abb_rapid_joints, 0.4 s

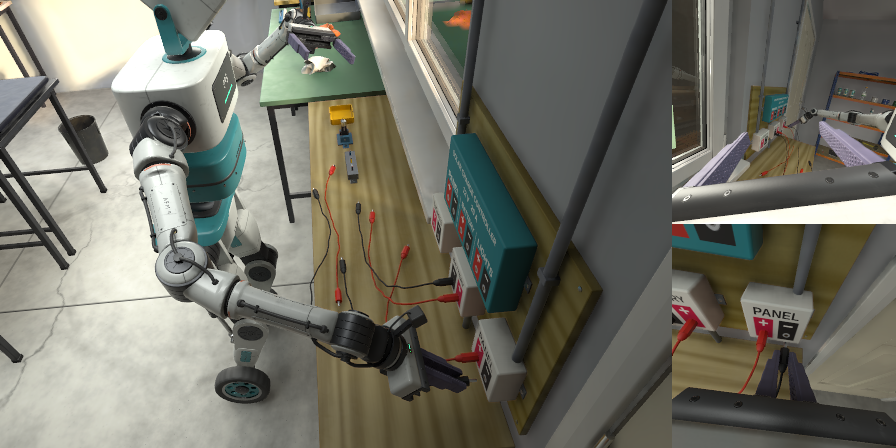R joints 46 68 -49 56 100 -41 -33, 613 -616 160, 71 5 -71, 7 -100 0, 16. L joints 0 54 23 128 -56 58 -21, 395 178 456, 38 -92 -7, -87 -39 32, 128. Torso joints 388. Base. Camera 448 -1023 948, -5 73 -68, 100 0 -7
T_ROB_R: MoveAbsJ [46.4,68.0,-48.8,55.6,100.4,-40.5,-32.8], vmax, fine, tool0;
T_ROB_R: g_MoveTo 16.0;
T_ROB_L: MoveAbsJ [0.3,53.7,22.9,128.4,-56.1,58.1,-21.0], vmax, fine, tool0;
T_ROB_L: g_MoveTo 128.0;
Set_torso [387.9];
Set_base [0.0,0.0,0.0];

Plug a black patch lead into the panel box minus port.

T_ROB_R: MoveAbsJ [47.6,66.8,-48.8,54.1,99.8,-41.4,-33.4], vmax, fine, tool0;
T_ROB_R: g_MoveTo 0.1;
Set_base [0.1,-0.1,0.0];
